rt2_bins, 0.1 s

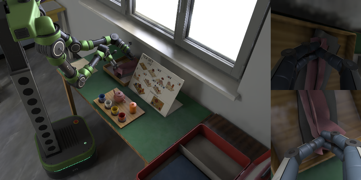R 572 82 71, 44 -20 -88, -5 -98 20, 0, tips 0 8 139, 12 18 146, -12 19 146. L 748 113 73, 45 -27 -85, 22 -89 40, 0, tips 0 8 141, 12 -1 144, -12 -1 144. Base. Camera -21 -1434 1338, 33 64 -69, 89 -46 0

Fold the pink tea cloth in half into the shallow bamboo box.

0 127 132 124 127 131 128 255 128 128 128 128 128 128 128 128 128 127 132 124 126 130 127 255 128 128 128 128 128 128 128 128 128 128 128 128
